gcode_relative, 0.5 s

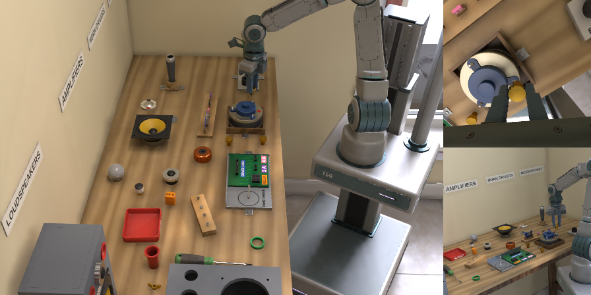R 81 -404 116, 0 0 -100, -100 3 0, 23. Base. Camera 1470 295 1153, -66 -39 -64, -51 86 0

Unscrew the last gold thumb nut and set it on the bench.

G91 G1 X-39.0 Y-52.6 Z-12.5 A-0.4 B-0.4 C-51.6 S0.4
